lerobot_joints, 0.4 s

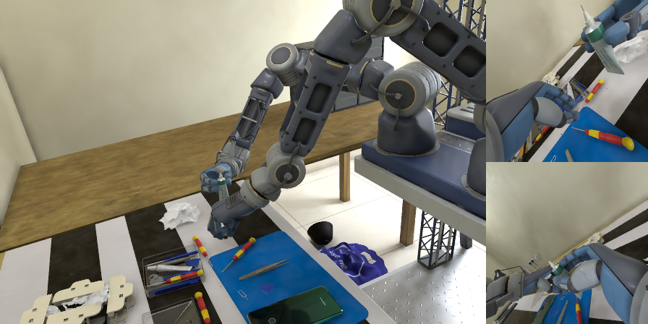R joints -113 -78 -132 100 -117 -54 118, 700 -196 814, -1 99 11, 100 1 0, 16, tips 12 25 104, 20 54 105, 5 55 105, -8 36 47. L joints -17 44 6 111 -3 -23 11, 735 -105 745, 11 -23 -97, -96 24 -16, 6, tips 13 -30 105, 20 -48 105, 6 -49 105, -8 -35 51. Torso joints 411. Camera 916 556 1225, -31 -85 -42, -91 39 -11
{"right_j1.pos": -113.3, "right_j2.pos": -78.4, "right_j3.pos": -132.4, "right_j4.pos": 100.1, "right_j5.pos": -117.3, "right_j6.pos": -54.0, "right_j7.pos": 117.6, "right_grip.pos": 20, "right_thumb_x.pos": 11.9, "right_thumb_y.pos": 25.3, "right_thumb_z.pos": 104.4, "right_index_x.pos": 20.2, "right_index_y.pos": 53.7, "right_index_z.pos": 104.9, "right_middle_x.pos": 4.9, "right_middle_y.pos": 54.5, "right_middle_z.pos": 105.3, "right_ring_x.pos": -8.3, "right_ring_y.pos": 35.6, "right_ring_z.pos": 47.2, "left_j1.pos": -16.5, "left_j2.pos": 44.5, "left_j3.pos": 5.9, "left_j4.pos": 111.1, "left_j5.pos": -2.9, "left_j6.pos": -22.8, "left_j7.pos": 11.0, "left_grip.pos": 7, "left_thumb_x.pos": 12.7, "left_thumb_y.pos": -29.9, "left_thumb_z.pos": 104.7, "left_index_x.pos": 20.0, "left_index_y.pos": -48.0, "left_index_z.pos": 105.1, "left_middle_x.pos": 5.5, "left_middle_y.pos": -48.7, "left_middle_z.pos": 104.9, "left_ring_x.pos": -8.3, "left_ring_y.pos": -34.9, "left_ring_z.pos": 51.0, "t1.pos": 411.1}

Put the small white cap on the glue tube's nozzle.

{"right_j1.pos": -114.1, "right_j2.pos": -79.4, "right_j3.pos": -130.5, "right_j4.pos": 103.5, "right_j5.pos": -114.4, "right_j6.pos": -50.3, "right_j7.pos": 113.4, "right_grip.pos": 1, "right_thumb_x.pos": 12.4, "right_thumb_y.pos": 33.4, "right_thumb_z.pos": 102.3, "right_index_x.pos": 19.7, "right_index_y.pos": 49.7, "right_index_z.pos": 103.9, "right_middle_x.pos": 5.1, "right_middle_y.pos": 49.9, "right_middle_z.pos": 103.4, "right_ring_x.pos": -8.2, "right_ring_y.pos": 34.9, "right_ring_z.pos": 48.0, "left_j1.pos": 5.2, "left_j2.pos": 43.8, "left_j3.pos": 22.0, "left_j4.pos": 121.8, "left_j5.pos": -16.2, "left_j6.pos": -42.8, "left_j7.pos": 28.4, "left_grip.pos": 0, "left_thumb_x.pos": 12.9, "left_thumb_y.pos": -34.4, "left_thumb_z.pos": 104.1, "left_index_x.pos": 19.7, "left_index_y.pos": -46.6, "left_index_z.pos": 104.7, "left_middle_x.pos": 5.3, "left_middle_y.pos": -47.1, "left_middle_z.pos": 104.5, "left_ring_x.pos": -8.3, "left_ring_y.pos": -34.9, "left_ring_z.pos": 50.9, "t1.pos": 411.0}
